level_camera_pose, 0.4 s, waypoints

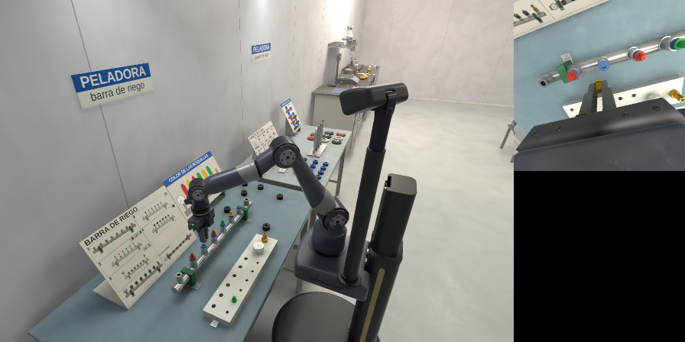R -217 757 858, -1 100 -1, 43 1 90, 12. Base. Camera 925, 0 47 88, 100 1 0
R446689464499600499543501590012 B500500500

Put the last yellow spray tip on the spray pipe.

R443693470499600500543501590008
